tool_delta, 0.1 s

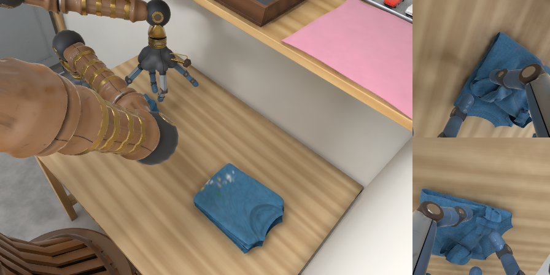R -293 861 774, 9 99 9, -10 -8 99, 44, tips 0 -32 179, 146 0 158, 0 32 179, -145 0 159. L -104 860 874, 0 97 -25, 38 -23 -90, 44, tips 0 32 179, 146 0 158, 0 -32 179, -145 0 158. Base. Camera 1756, 7 78 62, 100 -8 0

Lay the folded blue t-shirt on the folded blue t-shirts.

R489483499499500501501t500500500i500500500m500500500r499500499 L503514501505502492501t500500500i499500501m500499500r500500500 B500500500
